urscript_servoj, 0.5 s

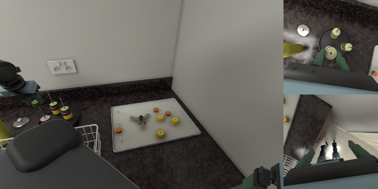R joints 170 19 -132 136 135 -48 76, 261 -111 276, 18 0 -98, 0 -100 0, 110. L joints 92 122 -83 101 83 -74 -152, 180 739 189, 24 26 -93, 73 -68 0, 37. Torso joints 521. Base. Head 35 34. Camera 77 50 554, 68 47 -56, 57 -82 0
servoj([2.9634, 0.3304, -2.3118, 2.3780, 2.3493, -0.8366, 1.3192]) # right
rq_move(0) # right
servoj([1.6121, 2.1232, -1.4519, 1.7686, 1.4480, -1.2986, -2.6501]) # left
rq_move(170) # left
set_torso([0.521])
set_base([0.000, 0.000, 0.0000])
set_head([0.6092, 0.5947])

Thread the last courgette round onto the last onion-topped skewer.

servoj([2.9609, 0.3285, -2.3119, 2.3757, 2.3493, -0.8366, 1.3186]) # right
servoj([1.6381, 2.1153, -1.6415, 1.7606, 1.4006, -1.1375, -2.6245]) # left
rq_move(192) # left
set_base([0.000, 0.000, -0.0003])
set_head([0.6079, 0.5948])
